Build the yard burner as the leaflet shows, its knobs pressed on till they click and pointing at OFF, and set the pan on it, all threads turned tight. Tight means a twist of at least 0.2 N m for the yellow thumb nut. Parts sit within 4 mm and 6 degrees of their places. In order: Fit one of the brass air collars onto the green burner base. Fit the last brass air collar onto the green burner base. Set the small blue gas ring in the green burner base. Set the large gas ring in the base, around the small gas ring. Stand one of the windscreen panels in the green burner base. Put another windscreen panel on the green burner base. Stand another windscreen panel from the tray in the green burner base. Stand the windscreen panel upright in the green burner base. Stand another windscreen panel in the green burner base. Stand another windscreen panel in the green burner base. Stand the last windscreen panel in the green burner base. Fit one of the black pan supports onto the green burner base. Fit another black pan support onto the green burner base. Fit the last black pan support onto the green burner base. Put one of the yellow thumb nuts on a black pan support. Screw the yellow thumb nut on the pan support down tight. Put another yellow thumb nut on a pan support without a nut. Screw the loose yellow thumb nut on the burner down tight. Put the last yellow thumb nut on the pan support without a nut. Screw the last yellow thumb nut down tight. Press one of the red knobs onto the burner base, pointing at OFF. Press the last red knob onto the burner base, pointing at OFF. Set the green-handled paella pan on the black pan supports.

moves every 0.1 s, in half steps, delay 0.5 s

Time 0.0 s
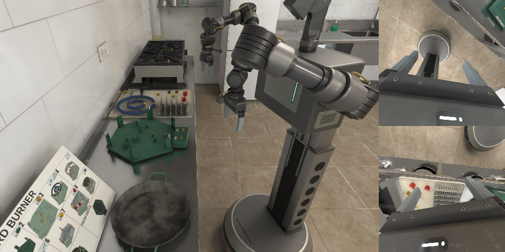C532 R526634620500600500533500406110e583547630 L547639473500600500467500594110e545541418

hold
R500494500 L500494500
R500482500e500482500 L500482500e500482500
R501466498e500464500 L501466498e500466500
R501450498e500452500 L501450498e501452498
R501442498e501450498 L501444498e504448498
R500446500e501452498 L500448500e503450500
R500454500e500454500 L500454500e500454500
R500456500e500454500 L500454500e500454500
R500456500e500456500 L500454500e500454500
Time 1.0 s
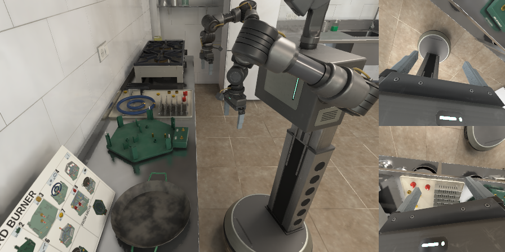C532 R526630620500600500533500406110e584544630 L547634473500600500467500594110e545537418

R501458498e500458500 L501458498e500458500
R501466498e499462502 L501468498e496466502
Re498476503 Le495480504
L500496500
hold
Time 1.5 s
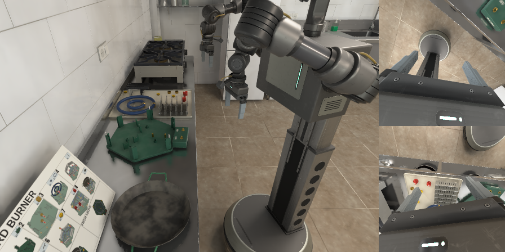C532 R526617620500600500533500406110e584532630 L547621473500600500467500594110e545525418

hold
hold
hold
L503496480
L502494458
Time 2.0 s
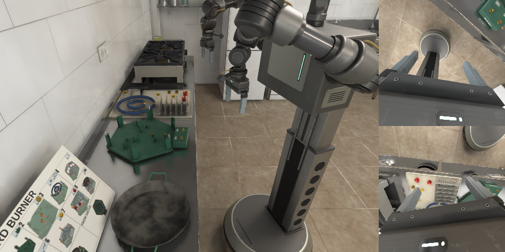C532 R526612620500600500533500406110e583525630 L547616473500600500467500594110e545519418

L502490436500498500500
L504488422500494500500
L507486409500492500500
L506486404500492500500
L506486401500490500500
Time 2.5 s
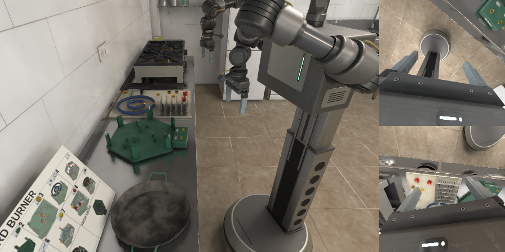C532 R526612620500600500533500406110e583525630 L547616471500600500467500594110e545518417

L506486404500490500500
L507486402498490499500e545488406
L506486401498490499500e551488408
L506486401498490499500e555492406
L507484402500488500500e561496411
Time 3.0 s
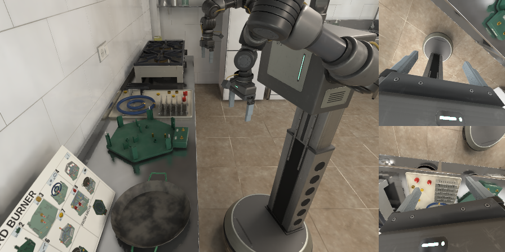C532 R526612620500600500533500406110e583525630 L548613451500600500462500592110e549516398

L507486402500488500500
L506486404500488500500
L506486401498488499500
L505486402498488499500
L506486401500486500500
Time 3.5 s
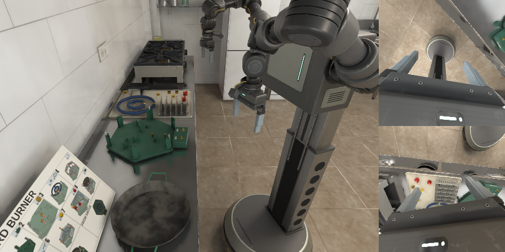C532 R526612620500600500533500406110e583525630 L550610427500600500454500589110e560514374

L505484402500484500500e579506440
L506486404499484502500e578500451
L506486406497484500500e572490465
L505488418498488499500e562494472
L503488431500490500500e551500476
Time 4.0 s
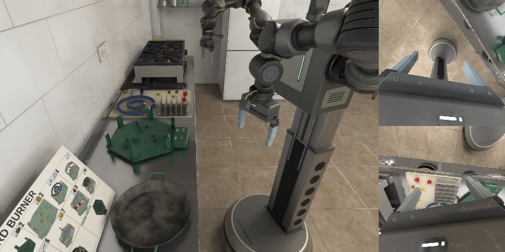C532 R526612620500600500533500406110e583525630 L552606403500600500445500584110e577516354

L502492448
L502494461
L501498478498498499500
hold
hold
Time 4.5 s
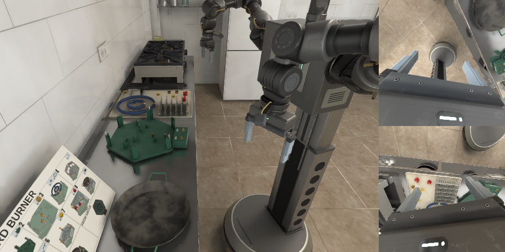C532 R526612619500600500533500406110e583525630 L553603381500600501435500576110e596516342

hold
hold
hold
B500500495
B500500487
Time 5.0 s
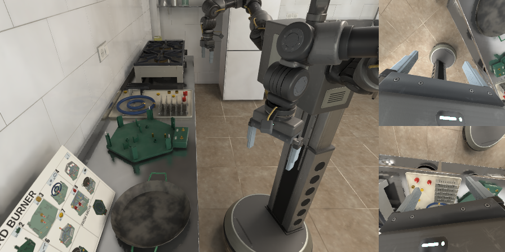C532 R526612619500600500533500406110e583525630 L554602375500600500434500575110e601517339

B500500476
R502500504 B500500466
B500500457
L500498503 B500500449
R502500501 B500500441
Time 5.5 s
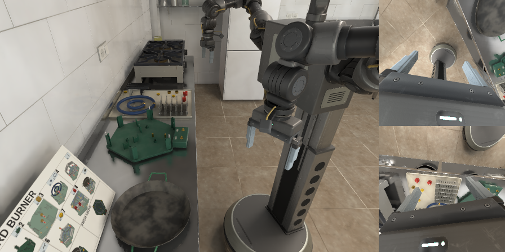C532 R527612620500600500533500405110e584525630 L553602375500600500434500575110e601517339

L499500502 B500500436
R503500500 B500500430
L499500502500502500500 B500500425
B500500420
R502500501 B500500419
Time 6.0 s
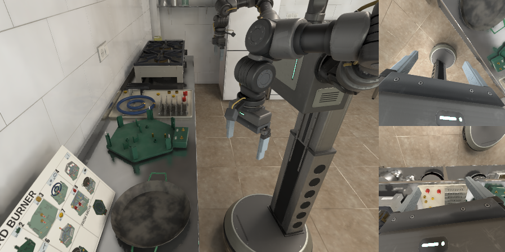C532 R548612634500600500518500402110e604525634 L537602388500600500446500584110e581517344

B500500419
B500500418
B500500419
B500500421
B500500424
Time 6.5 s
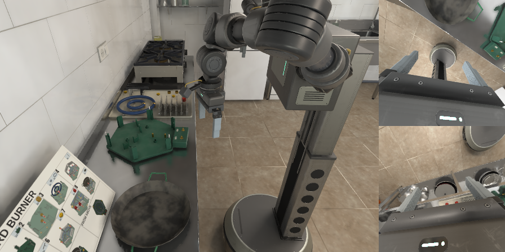C532 R592612649500600500491500400110e644525634 L513602416500600500472500596110e545517361

B500500428
B500500435
B500500442
L500500497 B500500449
B500500458
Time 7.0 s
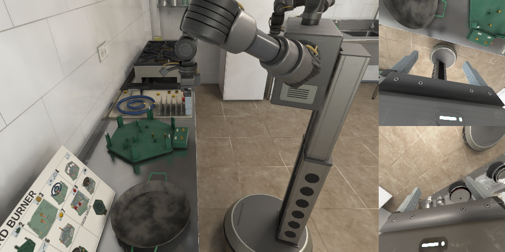C532 R641612652500600500462500408110e687525622 L497602452500600500502500600110e512517390

R497498500 L500500497 B500500467
B500500476
R497500500 B500500485
R497500500 L500500497500498500500 B502500495
B510500500
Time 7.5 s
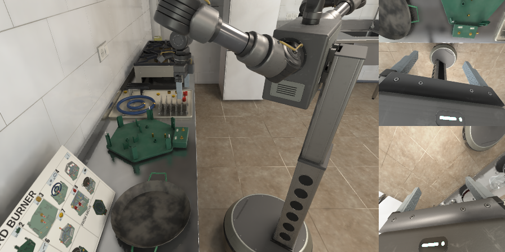C532 R677612644500600500442500418110e717525604 L493602481500600500524500597110e492517419

B522500501
L493504502500500500500 B536500500
B549500500
B557500500
B561500500
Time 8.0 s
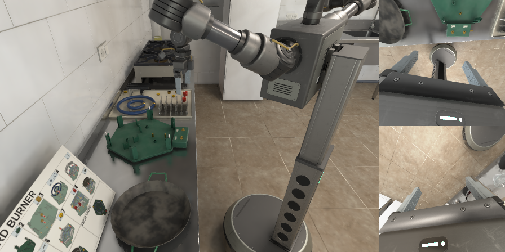C532 R687612641500600500437500422110e725525597 L493602489500600500529500596110e487517430

R497500500 L499500502 B561500500
B557500499
B550500499
B540500500
B528500500
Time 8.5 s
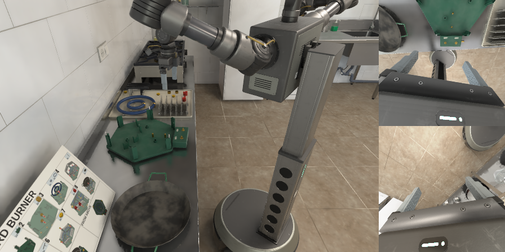C532 R668612656500600500437500422110e710525610 L474602503500600500529500596110e471517442

B512500500
B503500504
B499500512
B499500522
B500500533
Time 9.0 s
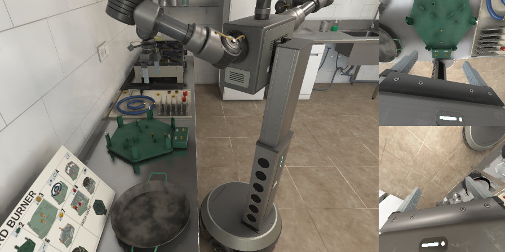C532 R647612673500600500437500422110e687525628 L453602521500600500529500596110e449517460

R489500504 B501500542
L492504501 B500500551
L498500496 B500500559
B500500566
R502498497 B500500571
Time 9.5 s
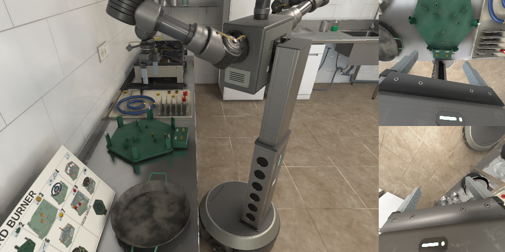C532 R641612675500600500441500420110e682525633 L453602515500600500525500597110e449517458

B500500575
B500500580
L497502500 B500500582
B500500582
B500500581
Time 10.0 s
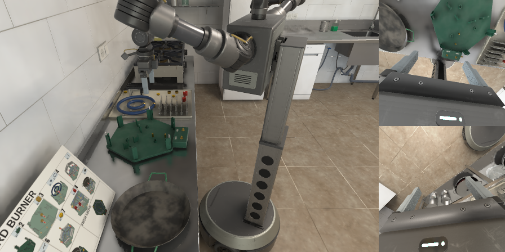C532 R605612684500600500459500409110e657525650 L456602488500600500504500600110e463517432

B500500579
B500500578
B500500573
B500500568
B500500560
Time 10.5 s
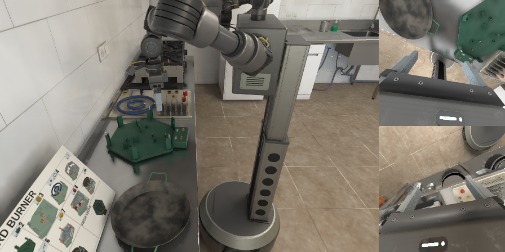C532 R555612683500600500487500401110e616525665 L470602451500600500474500597110e494517400

R503500500 B500500553
B500500545
L500500503 B500500536
R500500503 B500500526
R500500503 L498500503 B500500516
